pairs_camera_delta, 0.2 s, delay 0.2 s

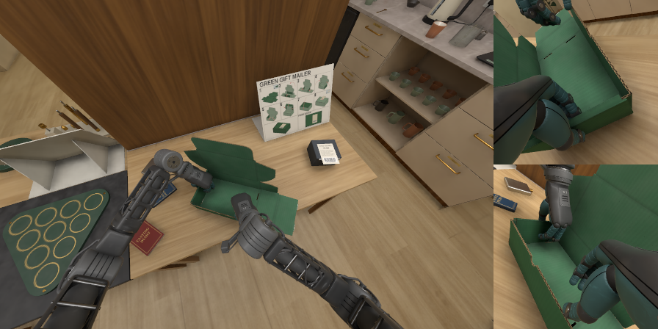R -26 170 600, -2 45 89, -32 -85 42, 28, tips 15 24 124, 21 67 125, 4 67 125, -12 69 121. L -190 106 726, -13 44 89, -98 -21 -4, 4, tips 14 -36 124, 23 -54 123, 6 -57 122, -10 -44 55. Base. Head 0 60. Camera 1505, 0 -50 -87

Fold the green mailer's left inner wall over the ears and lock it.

R: position x=-88 y=-1 z=+12 rotation rx=+0.4 ry=+8.3 rz=+14.1 grip=-1 thumb thumb_x=+0 thumb_y=+2 thumb_z=+0 index index_x=+0 index_y=+1 index_z=+0 middle middle_x=+0 middle_y=+1 middle_z=+0 ring ring_x=+0 ring_y=+0 ring_z=+0 | L: position x=+0 y=+2 z=+1 rotation rx=-0.8 ry=-0.2 rz=-0.3 grip=-4 thumb thumb_x=+5 thumb_y=-33 thumb_z=-16 index index_x=-1 index_y=+8 index_z=-3 middle middle_x=-1 middle_y=+7 middle_z=-4 ring ring_x=+0 ring_y=+1 ring_z=+1 | head pan=-0.1 tilt=+0.0
